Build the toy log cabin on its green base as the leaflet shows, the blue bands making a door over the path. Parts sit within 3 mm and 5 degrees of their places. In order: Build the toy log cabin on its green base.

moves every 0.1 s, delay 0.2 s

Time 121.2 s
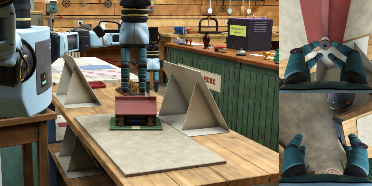C511 R497540487500600500499500600112t519434631i519566631m481566631r481434631e434485444 L513584694501600500497500600034t519525631i519474631m481483629r481517629e438532676

L491480443
L490488432m500498500
L489492427
L488494425499500501500
L488494425e505497498
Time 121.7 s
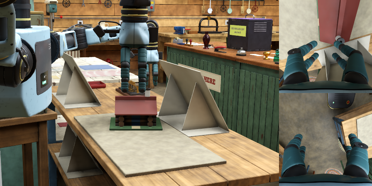C511 R497540487499600500499500600112t519434631i519566631m481566631r481434631e434485444 L511575682502600501497499600040t519528631i519472631m481473631r481527631e434531677

L488495425e510496497
L488495425e516496495
L488495426e520496494
L489495428e525495492
L490495434499500501500
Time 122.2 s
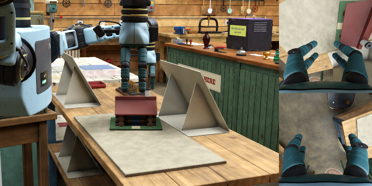C511 R497540487499600500499500600112t519434631i519566631m481566631r481434631e434485444 L507572651501600501496499600040t519528631i519472631m481472631r481527631e436530677

L490496440
L491497449
L493497458
L495498472
hold
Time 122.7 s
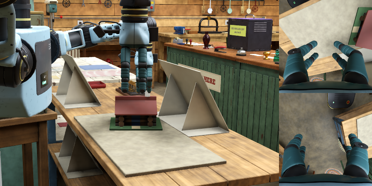C511 R497540487499600500499500600112t519434631i519566631m481566631r481434631e434485444 L504570626500600501496499600040t519528631i519472631m481472631r481527631e445529674

hold
hold
hold
hold
hold
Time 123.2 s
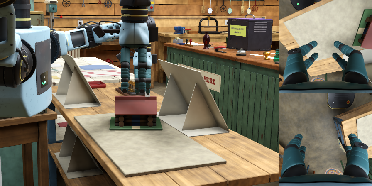C511 R497540487500600500499500600112t519434631i519566631m481566631r481434631e434485444 L503570619500600501497499600040t519528631i519472631m481472631r481527631e449528672

hold
L499500501
hold
hold
L499500500
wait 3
